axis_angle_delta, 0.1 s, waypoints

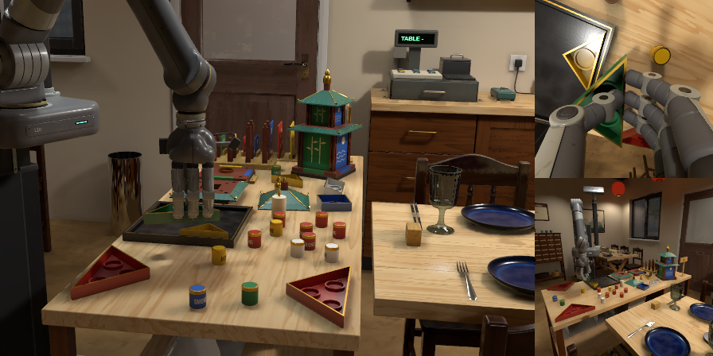R 548 54 101, 1 0 -100, 70 -72 1, 0, tips 0 -11 175, 30 9 177, 0 9 177, -30 9 178. Base. Camera 1417 -949 515, -54 80 -25, 83 56 2

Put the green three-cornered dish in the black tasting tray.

position: -4.2 1.5 0.0; rotation: 0.01 0.03 1.00 32.4; thumb: 0.0 2.6 -1.4; index: 0.0 -1.3 -0.6; middle: 0.0 -1.5 -0.7; ring: 0.0 -1.4 -0.7
base: 0.1 0.0 0.0
